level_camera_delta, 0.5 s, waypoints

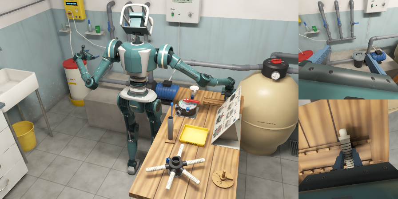R 615 1242 1824, 6 98 19, 95 0 -32, 24. L -550 915 2177, 45 20 87, 82 28 -49, 110. Base. Camera 2058, -2 55 83, 100 4 0

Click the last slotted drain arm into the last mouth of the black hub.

R504308498500501501476 L500500500 B500500500
